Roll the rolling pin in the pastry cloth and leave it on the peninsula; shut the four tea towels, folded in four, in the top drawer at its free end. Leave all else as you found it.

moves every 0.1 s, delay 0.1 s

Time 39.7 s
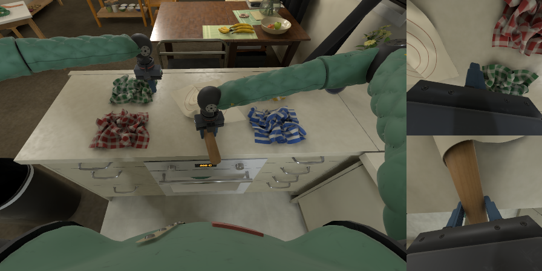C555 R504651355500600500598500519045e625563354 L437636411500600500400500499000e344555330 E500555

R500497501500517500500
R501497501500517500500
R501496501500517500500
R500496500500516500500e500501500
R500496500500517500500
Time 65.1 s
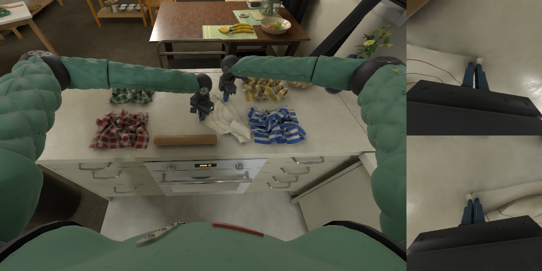C555 R529666427500600500536500407003e624574352 L496666392500600500421500561003e382573354 E500555

L499504499
R500504498
hold
L499503499
R500503498
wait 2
R500494501499501500500 L495494503500502500500
R499484503 L491485508500504500500
R498476504500502500500 L488478511500505500500
R499476503 L489476510500505500500
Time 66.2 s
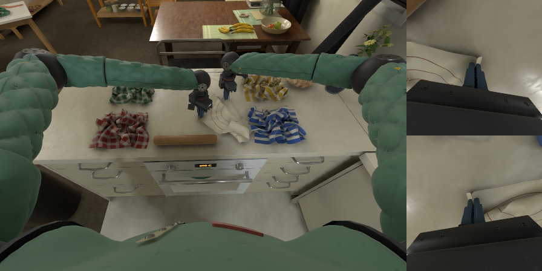C555 R529662428500600499535499406003e624573352 L494662394500600500423500564003e381571353 E500555

R500476503500502500500 L489476510500505500500
R500476504500502500500 L489477511500505500500e494487499
R500476504500503500500 L484477514500508500500e492485498
R501476503500504500500 L480476517500512500500e490483497
R502475504500505500500 L478475519500513500500
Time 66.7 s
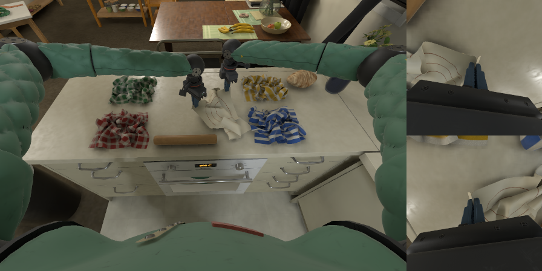C555 R529649430500600499531500405003e625567353 L487649401500600500432500573003e376563352 E500555

R502474504500506499500 L478474519500513500500
R502475503500506499500 L478475518500513500500
R501474503500505500500 L478474519500513500500
R502475503500505500500 L478476518500513500500
R502476503500505500500 L478475518500513500500
